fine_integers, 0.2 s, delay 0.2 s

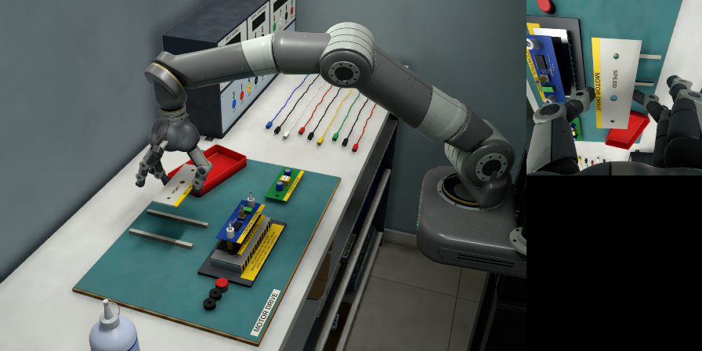R 733 98 174, -1 0 -100, 100 -10 -1, 61, tips 0 -44 176, 30 96 176, 0 41 178, -30 95 176. Base. Camera 207 1214 992, 23 -80 -55, -96 -27 -1
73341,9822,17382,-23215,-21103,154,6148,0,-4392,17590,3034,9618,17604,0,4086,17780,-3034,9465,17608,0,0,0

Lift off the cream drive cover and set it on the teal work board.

77890,9102,9920,-23254,-21128,19,4666,0,-3725,17505,3034,9535,17645,0,3206,17644,-3034,9407,17585,-1,-1,-3
